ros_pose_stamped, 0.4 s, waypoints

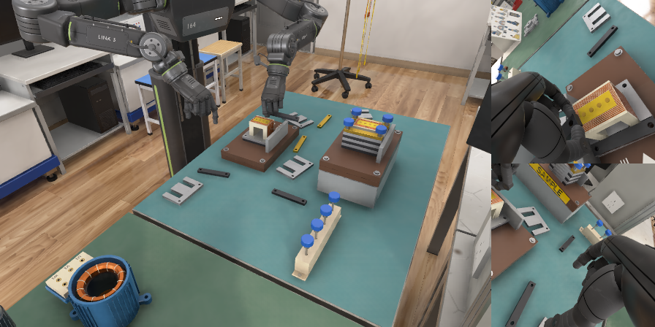R 453 -290 181, 0 0 -100, 93 37 0, 46, tips 13 -1 105, 13 80 105, 5 37 62, -8 34 55, -18 33 50. L 483 -61 112, 1 9 -100, -42 90 7, 5, tips 15 -26 90, 15 -50 92, 5 -38 53, -9 -36 47, -18 -35 42. Base. Camera 1137 -756 617, -60 54 -58, 68 73 -3
right_pose: {position: {x: 0.4528, y: -0.2903, z: 0.1815}, orientation: {x: -0.560, y: -0.828, z: 0.001, w: 0.001}}
right_gripper: {position: 0.0463}
right_thumb: {thumb_x: 0.0129, thumb_y: -0.0008, thumb_z: 0.1045}
right_index: {index_x: 0.0132, index_y: 0.0797, index_z: 0.1054}
right_middle: {middle_x: 0.0051, middle_y: 0.0366, middle_z: 0.0622}
right_ring: {ring_x: -0.0080, ring_y: 0.0339, ring_z: 0.0555}
right_little: {little_x: -0.0178, little_y: 0.0330, little_z: 0.0497}
left_pose: {position: {x: 0.4830, y: -0.0610, z: 0.1117}, orientation: {x: -0.216, y: 0.975, z: 0.041, w: 0.014}}
left_gripper: {position: 0.0051}
left_thumb: {thumb_x: 0.0152, thumb_y: -0.0263, thumb_z: 0.0905}
left_index: {index_x: 0.0150, index_y: -0.0504, index_z: 0.0917}
left_middle: {middle_x: 0.0052, middle_y: -0.0376, middle_z: 0.0531}
left_ring: {ring_x: -0.0088, ring_y: -0.0359, ring_z: 0.0468}
left_little: {little_x: -0.0183, little_y: -0.0347, little_z: 0.0425}
base: {forward: 0.0000, left: 0.0000, turn_left: 0.000}

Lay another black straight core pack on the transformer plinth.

right_pose: {position: {x: 0.4526, y: -0.2905, z: 0.1814}, orientation: {x: -0.560, y: -0.828, z: 0.001, w: 0.001}}
right_thumb: {thumb_x: 0.0125, thumb_y: -0.0005, thumb_z: 0.1045}
right_index: {index_x: 0.0131, index_y: 0.0799, index_z: 0.1054}
right_middle: {middle_x: 0.0051, middle_y: 0.0366, middle_z: 0.0623}
right_ring: {ring_x: -0.0081, ring_y: 0.0333, ring_z: 0.0550}
right_little: {little_x: -0.0177, little_y: 0.0330, little_z: 0.0497}
left_pose: {position: {x: 0.4339, y: -0.1315, z: 0.1069}, orientation: {x: -0.137, y: 0.989, z: 0.055, w: 0.024}}
left_gripper: {position: 0.0000}
left_thumb: {thumb_x: 0.0164, thumb_y: -0.0442, thumb_z: 0.0797}
left_index: {index_x: 0.0189, index_y: -0.0325, index_z: 0.0796}
left_middle: {middle_x: 0.0053, middle_y: -0.0376, middle_z: 0.0530}
left_ring: {ring_x: -0.0090, ring_y: -0.0361, ring_z: 0.0465}
left_little: {little_x: -0.0179, little_y: -0.0347, little_z: 0.0425}
base: {forward: 0.0000, left: -0.0001, turn_left: 0.000}
